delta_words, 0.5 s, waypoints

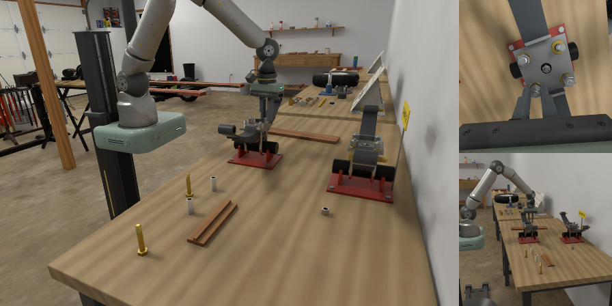R 123 256 986, 0 100 0, -77 0 64, 16. Base. Camera 1216, -1 37 93, 100 3 0

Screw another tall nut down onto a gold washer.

R right 0 cw 61 close 16 B500500500
